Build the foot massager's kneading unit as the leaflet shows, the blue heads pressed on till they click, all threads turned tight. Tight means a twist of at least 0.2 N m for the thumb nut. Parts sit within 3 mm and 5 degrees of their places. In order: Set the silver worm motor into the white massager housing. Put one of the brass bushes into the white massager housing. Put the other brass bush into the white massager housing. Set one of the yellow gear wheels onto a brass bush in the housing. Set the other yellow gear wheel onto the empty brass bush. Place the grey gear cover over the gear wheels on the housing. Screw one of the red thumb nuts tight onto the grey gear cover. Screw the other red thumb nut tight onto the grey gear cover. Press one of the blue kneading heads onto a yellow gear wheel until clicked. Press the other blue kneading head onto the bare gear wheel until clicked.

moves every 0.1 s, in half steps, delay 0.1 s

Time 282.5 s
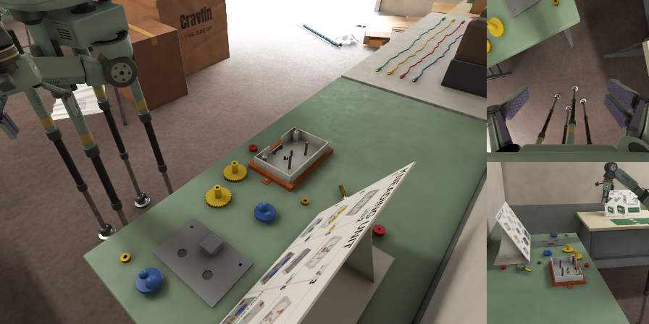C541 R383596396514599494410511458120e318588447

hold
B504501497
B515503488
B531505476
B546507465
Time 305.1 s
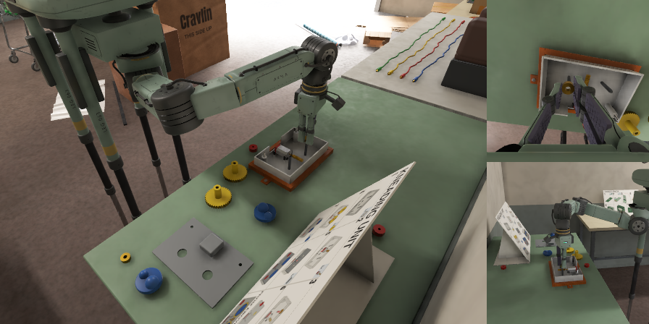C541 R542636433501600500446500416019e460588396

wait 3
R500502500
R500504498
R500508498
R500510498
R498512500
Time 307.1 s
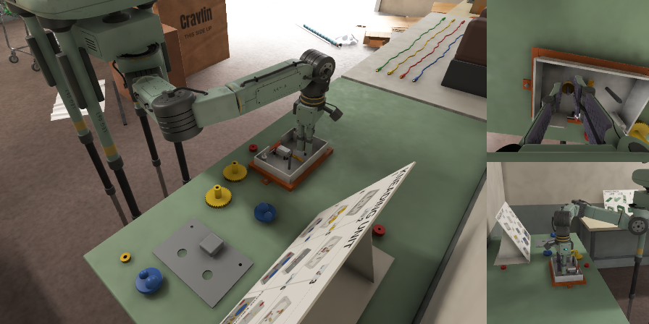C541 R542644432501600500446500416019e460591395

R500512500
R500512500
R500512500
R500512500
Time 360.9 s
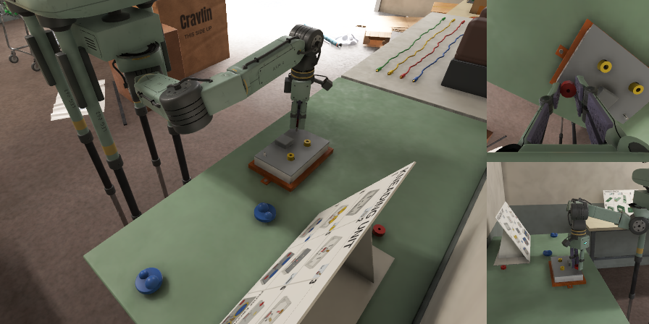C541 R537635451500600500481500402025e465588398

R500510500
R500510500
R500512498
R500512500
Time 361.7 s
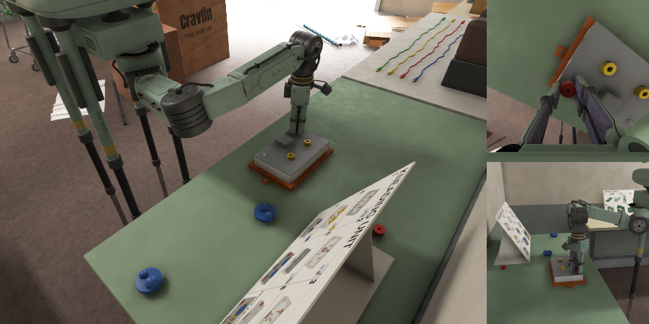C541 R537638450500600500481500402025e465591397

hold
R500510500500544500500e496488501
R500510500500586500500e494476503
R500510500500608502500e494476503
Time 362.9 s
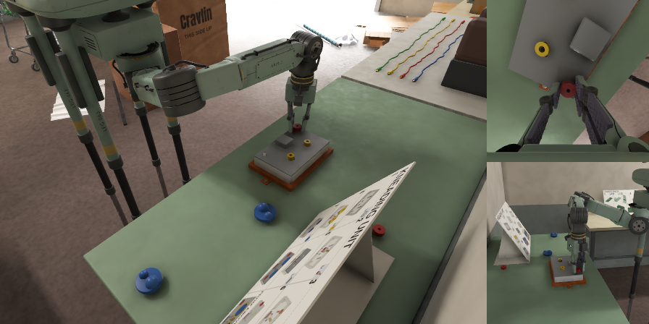C541 R537638450500600500406500535025e462579399

R500504502500610500500
R500504502500610500500e502506498
R500504502500610500500
R500504502500610500500e502506498
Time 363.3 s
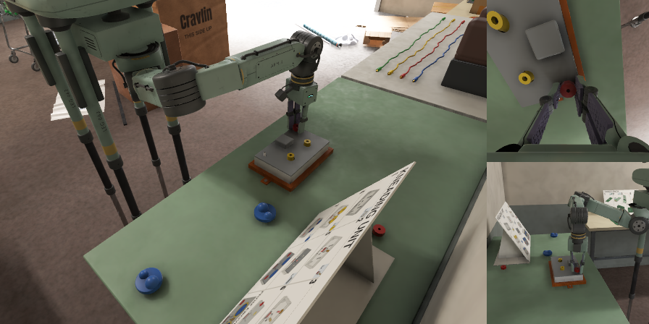C541 R537638450500600500458500591025e462579399

R500504502500610500500e500506498
R500502502500610500500
R500502502500612500500e500498500
R500502502500612500500e500502498
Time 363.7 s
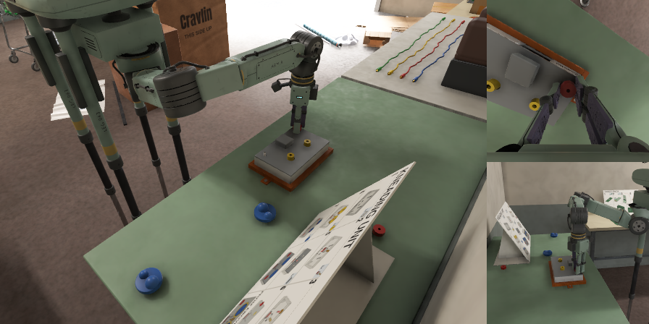C541 R537638450500600500533500594025e462580399

R500502500500612500500
R500500502500610500500e500506498
R500500500500610500500
R502500500500608500500
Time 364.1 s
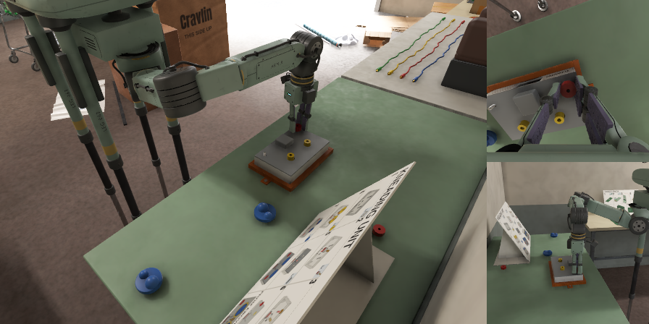C541 R537638450500600500590500544025e462580399

R502500500500610500500e500502498
R502498500500608500500
R502498500500602500500
R500498500500568500500
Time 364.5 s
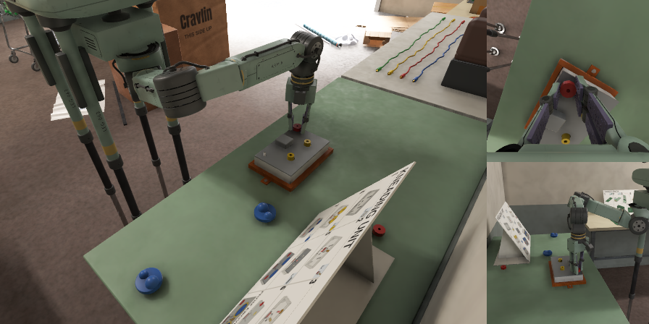C541 R537638450500600500595500467025e462580399

hold
hold
hold
R502498500500500500510
hold
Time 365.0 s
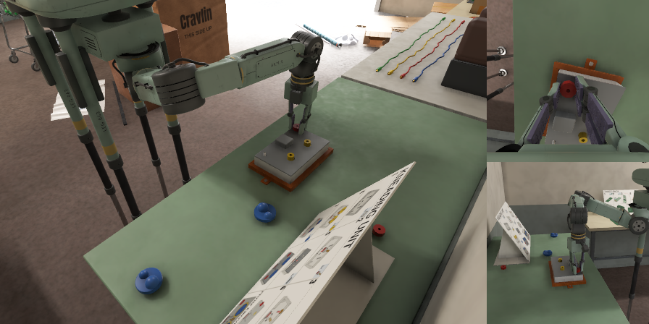C541 R537638450500600500586500450025e462578400

R500498500500498500500
R500500500500490500500
R500502500500452500500
R500502500500414500500
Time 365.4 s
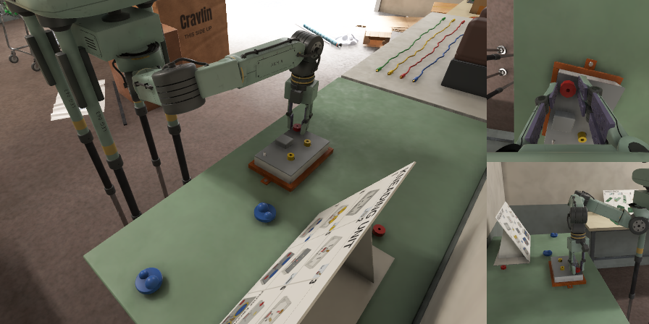C541 R537638450500600500588500452035e462578400

R500500500500392500500e505528493
R500500500500390500500
R500500500500388500500e505524495
R500502500500388500500
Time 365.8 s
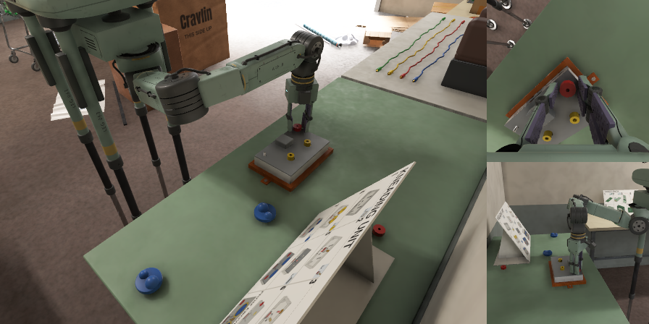C541 R537638450500600500598500519035e463584398

R500500500500388500500
R500500500500388500500e506522497
R500500500500386500500
R500500500500386498500e504516499
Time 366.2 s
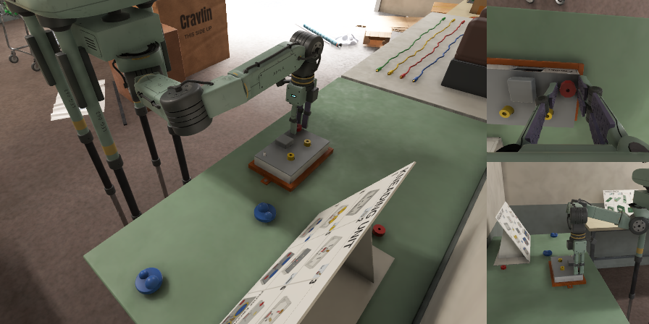C541 R537638450500600500555500583035e465590398

R500500500500386500500
R500500500500388500500
R500500502500386500500e504512499
R500502500500386500500e496484501
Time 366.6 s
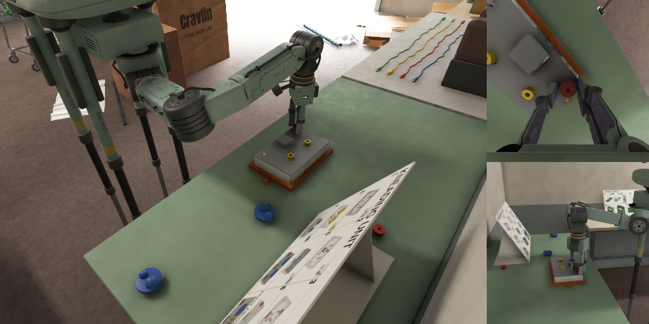C541 R537638450500600500478500598035e466594397

R500500500498386500500
R500500500500388500500e502504500
R500500500500388500500
R500500498500388500500e496490499
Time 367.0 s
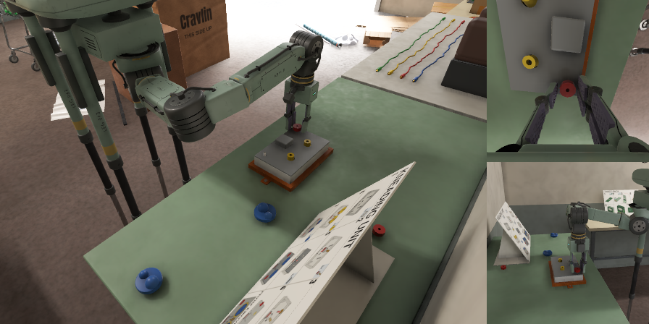C541 R537638451500600500415500552035e466594397

R500500500500386500500e494484499
R500498500500388500500
R500500500500386500500e504516499
R500502500500390500500e498498498
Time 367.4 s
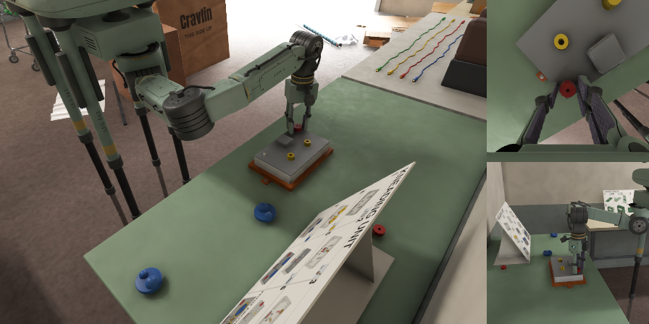C541 R537638450500600500403500474035e466593397

R500500500500388500500e494484499
R500498500500388500500
R500500500500388500500e502510500
R500502500500394500500
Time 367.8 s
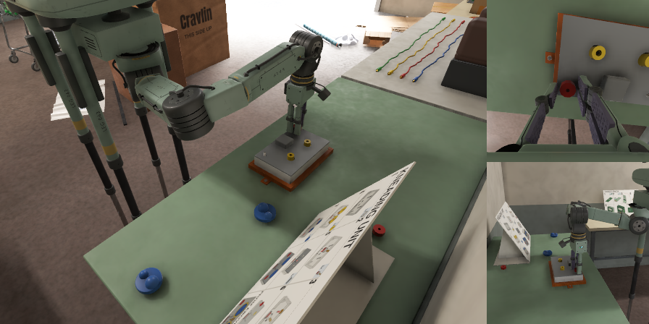C541 R537638450500600500442500418035e466593397

R500500500500430500500
hold
R500500500500496500500
hold
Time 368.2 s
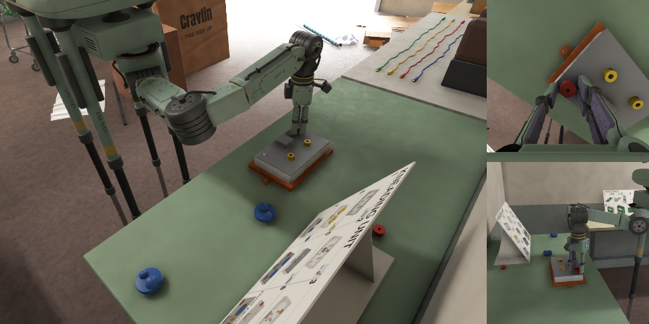C541 R537638450500600500499500400035e466596397

R500500500500500500482
hold
R500500500500502500500
hold
R500500500500504500500
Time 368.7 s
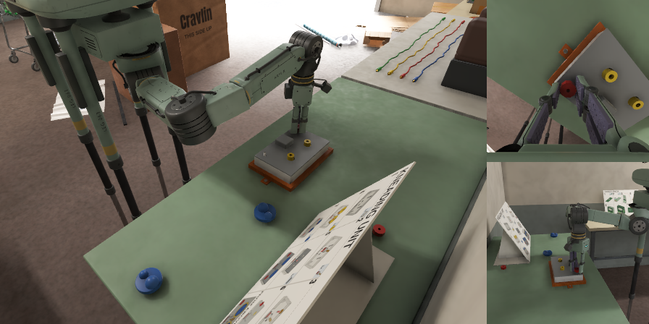C541 R537638450500600500499500400026e466596397

hold
R500500500500510500500
R500500500500546500500e496488499
R500500500500586500500
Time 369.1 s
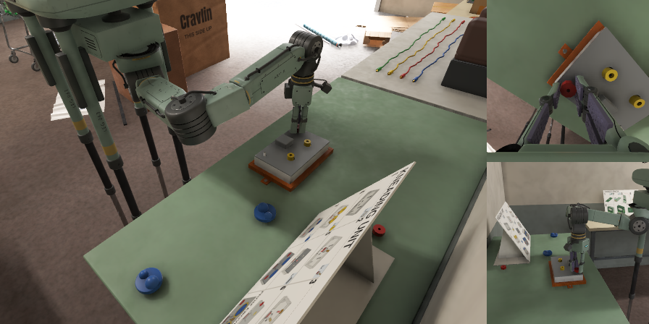C541 R537638450500600500495500400025e466596397

R500500500500608500500e494478501
R500500500500612500500
R500500500500612500500e494476501
R500500500500612500500
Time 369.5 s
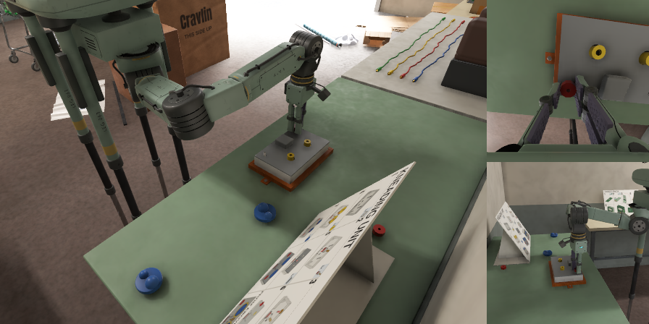C541 R537638450500600500433500426025e465592397

R500500500500612500500e492474501
R500500500500612500500
R500500500500614500500e492472503
R498500500500610500500
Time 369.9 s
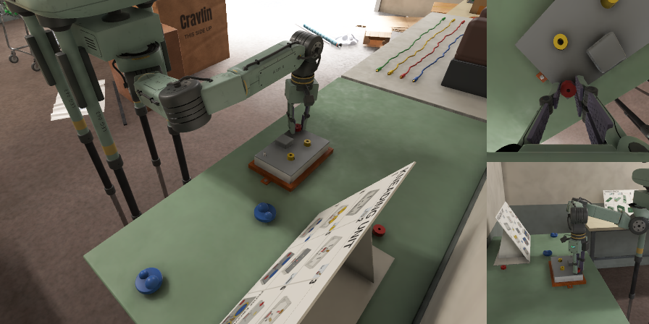C541 R537638450500600500400500496025e464587398

R498500500500610500500e493470505
R500500500500612500500
R500500500500612500500e493470507
R500500500500612500500e498492502
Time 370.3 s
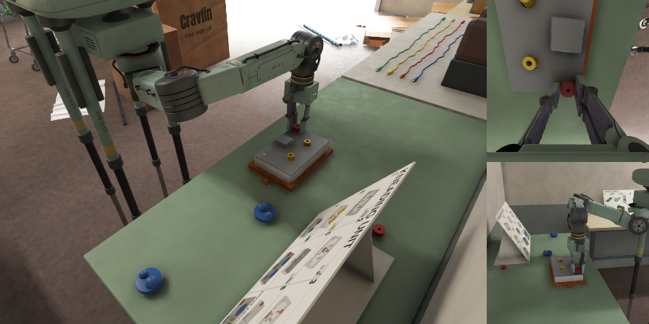C541 R537638450500600500428500569025e463581399

R500500500500614500500
R500500500500612500500
R500500500498614500500e502502500
R502500500498614500500
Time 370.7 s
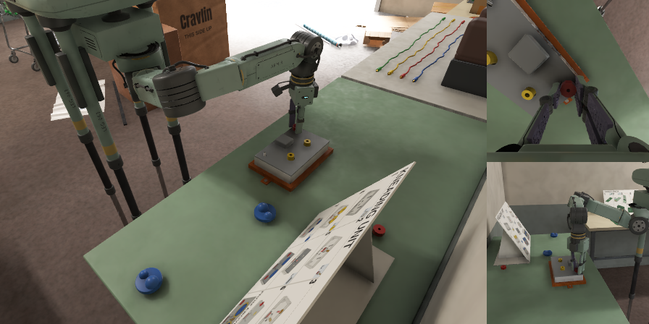C541 R537638450500600500498500600025e462579399

R502500500500610500500
R502500500500610500500e502506500
R502502500498610500500
R500502500500612500500
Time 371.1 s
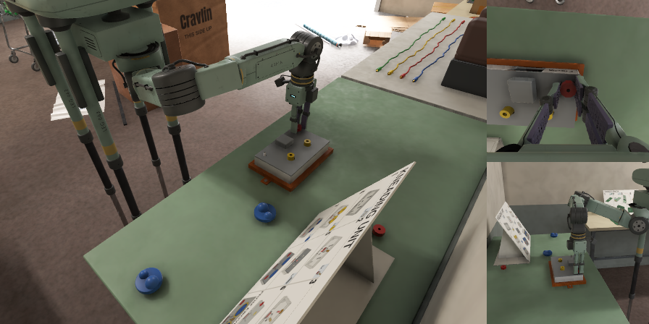C541 R537638450500600500563500577025e462580399

R502502500500614500500e502502500
R502502500500612500500
R502502500500612500500
R502502500500604500500
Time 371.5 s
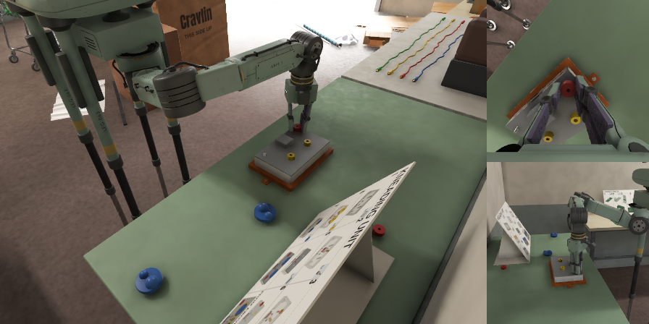C541 R537638450500600500600500508025e462580399

R502502500500570500500e495478507
R502502500500528500500
hold
hold
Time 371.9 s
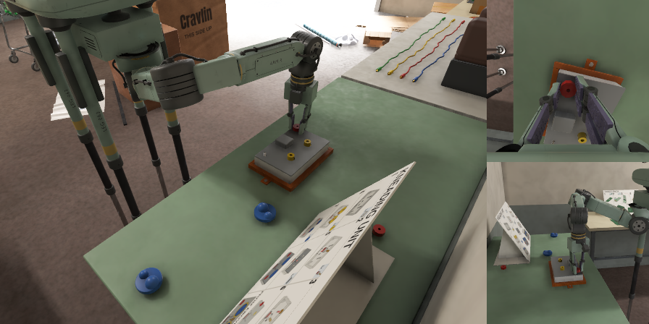C541 R537638450500600500587500451025e461576401

R500500500500500500500
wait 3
R502502500500498500510
hold
R500502500500496500500
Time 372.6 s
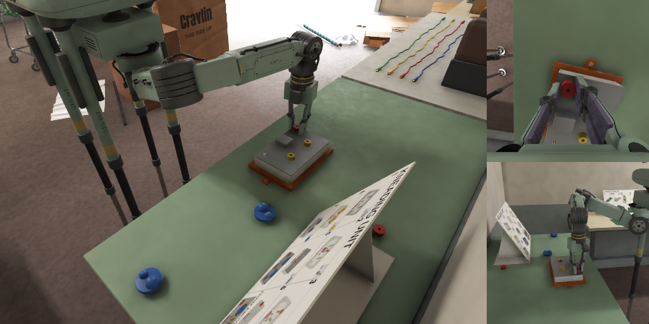C541 R537639450500600500587500451026e461576401

R500500500500490500500
R500500500500454500500
R500500500500414500500e507524493
R500500500500392500500
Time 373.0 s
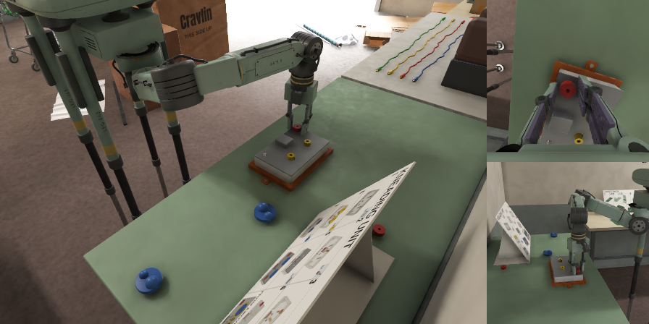C541 R537639450500600500593500463035e462577400

R500500500500386500500
R500500500498388500500e507528495
R500500500498388500500
R500500500500390500500e506522497
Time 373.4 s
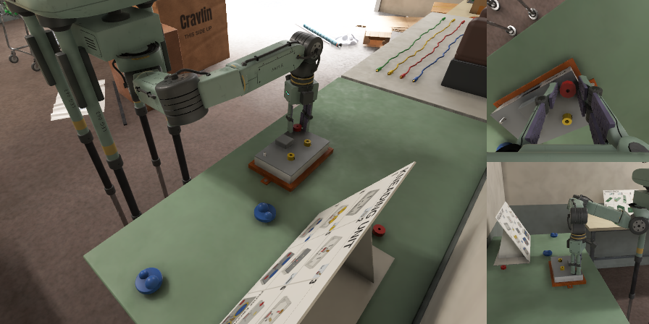C541 R537639450500600500592500540035e463584398

R500502500500388500500
R500502498500386500500e506522497
R500500500500386500500
R500500500500388500500
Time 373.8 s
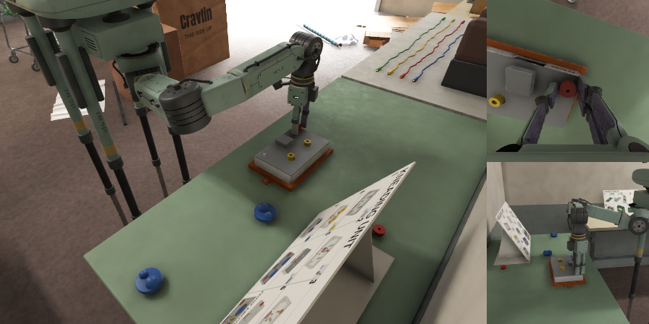C541 R537639450500600500545500589035e464589398

R500500500498388500500e506520499
R500502500498388500500
R500500500500388500500e504516499
R500500502500388500500e500498500
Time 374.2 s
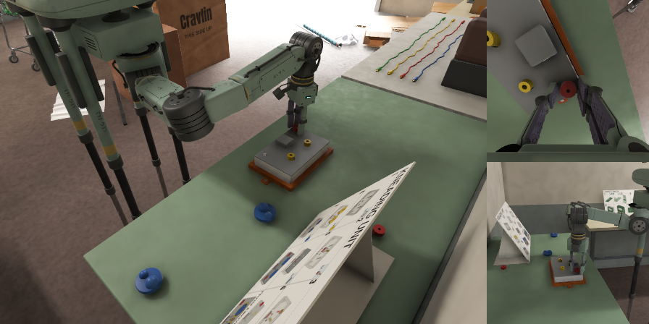C541 R537639450500600500458500591035e466594397

R500500500500386500500e496484501
R500500500500388500500
R500500500500388500500e504512499
R500500500500388500500e504514499
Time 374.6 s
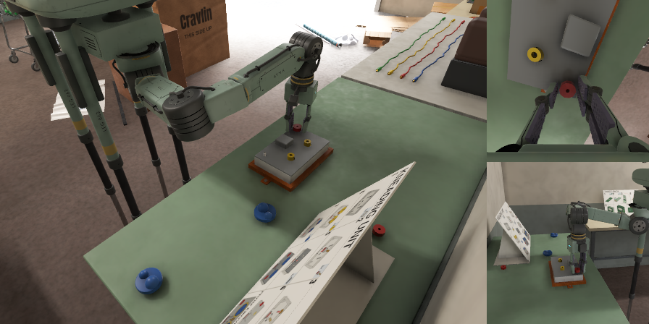C541 R537639450500600500405500532035e466594397

R500500500500388500500e496486501
R500502500500388500500e496486501
R500500500500388500500
R500500500500388500500e504516499
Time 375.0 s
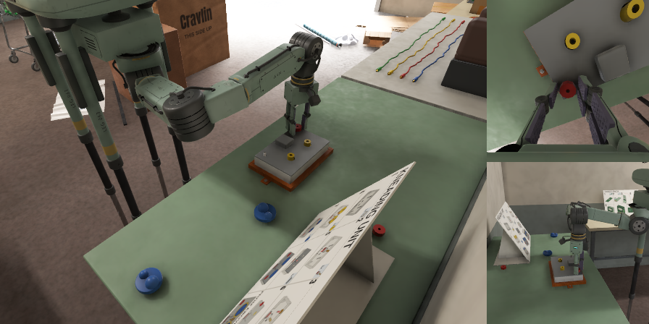C541 R537639450500600500407500463035e465593397

R500500500500386500500e500496500
R500500500500386500500e496482501
R500500500500396500500
R500500500500430500500
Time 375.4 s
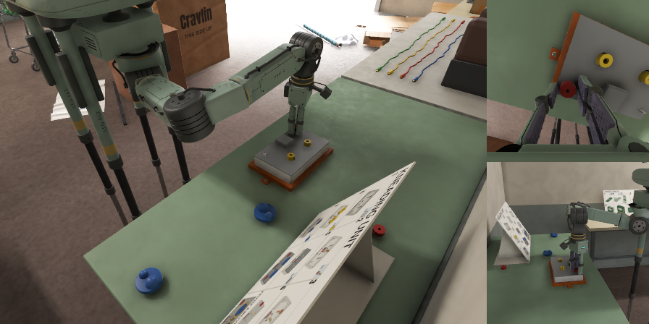C541 R537639450500600500470500405035e466593397

hold
R500500500500496500500
hold
R500500500500500500482
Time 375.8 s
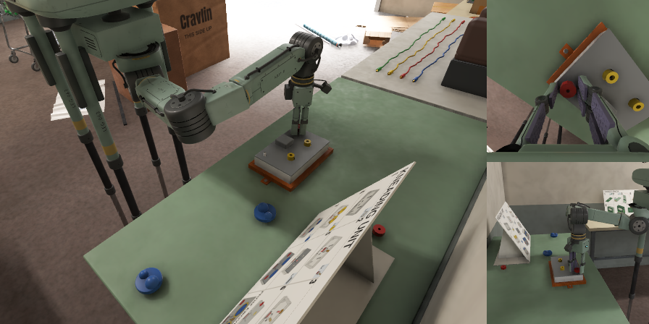C541 R537639450500600500501500400035e466595397

R500500500
R500500500500502500500
Re498492500
R500500500500504500500
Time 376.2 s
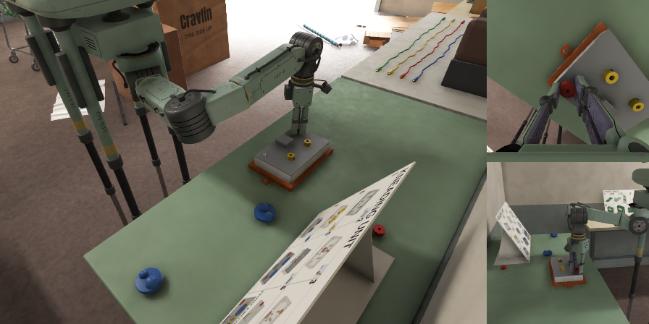C541 R537639450500600500501500400025e466595397

hold
R500500500500510500500
R500500500500546500490
R500500500500586500500e496486501
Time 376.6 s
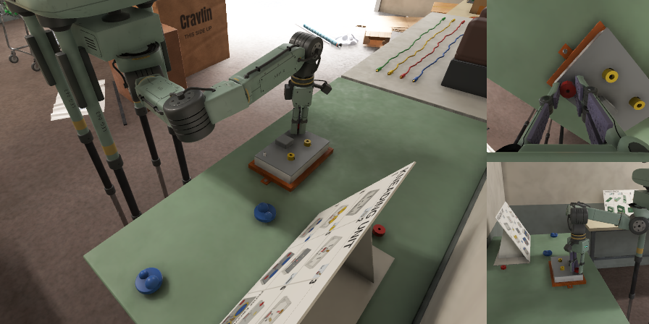C541 R537639450500600500499500400025e466593397

R500500500500606500500
R500500500500612500500e492474501
R500500500500612500500
R500500500500614500500e492472503
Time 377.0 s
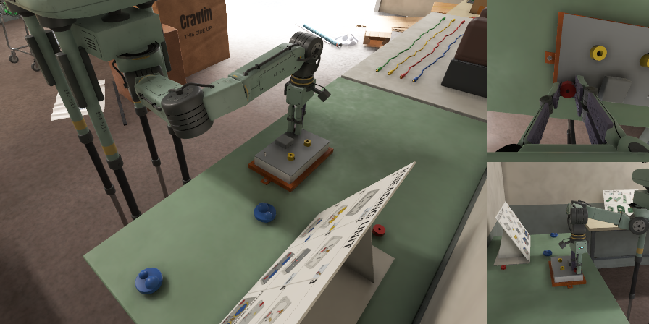C541 R537639450500600500435500424025e465590397

R500500500500614500500
R500500500500612500500e492474503
R500500500500610500500
R500500500500612500500e493468507
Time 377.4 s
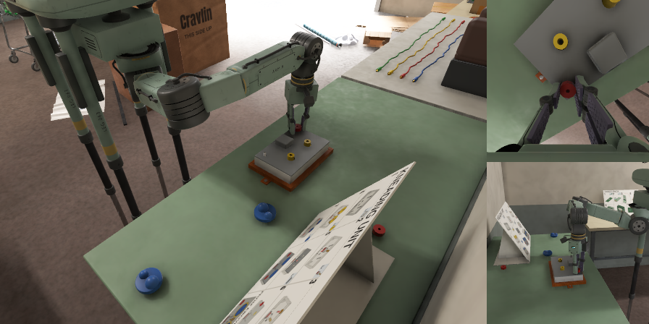C541 R537639450500600500400500495025e463585398

R500502500500612500500
R500502500500612500500e496486503
R500502500500614500500e500500500
R500502500500614500500
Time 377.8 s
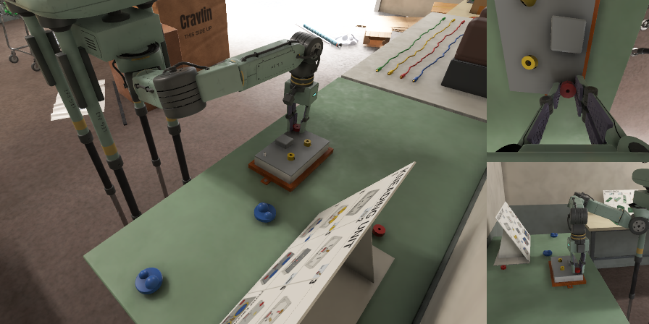C541 R537639450500600500426500567025e462580399

R500502500500612500500e500498500
R500502500500612500500e502502500
R500502500500612500500
R500502500500612500500e502506500
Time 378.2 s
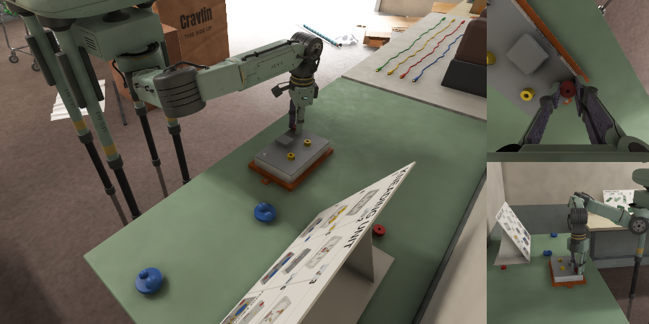C541 R537639450500600500498500600025e462580399

R500502500500612500500
R500502500500614500500e500498500
R500502500500614500500e502508498
R500502500500614500500
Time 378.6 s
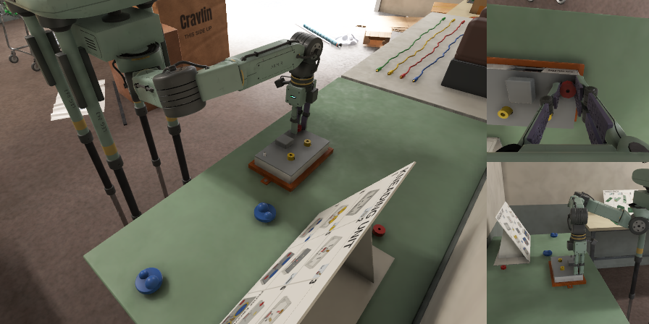C541 R537639450500600500562500578025e462579399

R500502500500612500500
R500502500500614500500e500504498
R500502500500612500500
R500502500500606500500
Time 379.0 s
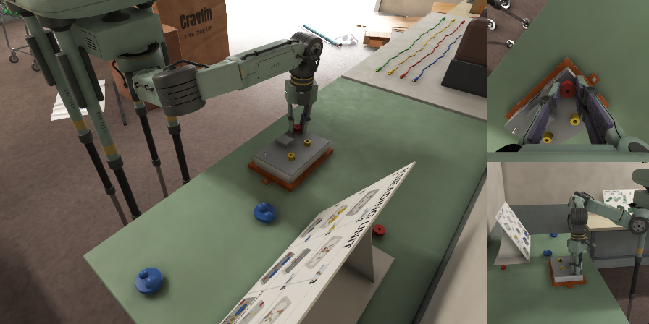C541 R537639450500600500600500499025e462580399

R500502500500568500500
hold
hold
hold
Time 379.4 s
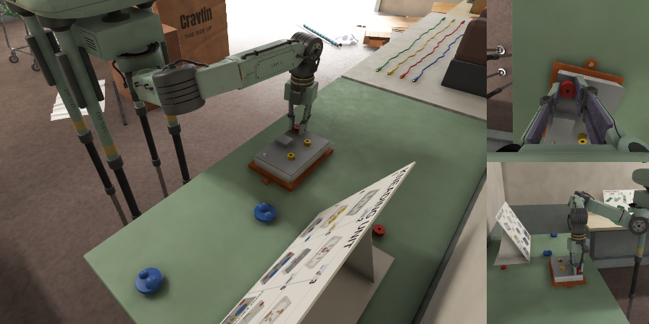C541 R537639450500600500587500451025e462579400

R500502500500498500511
hold
R500500500500498500500
R500498500500490500500
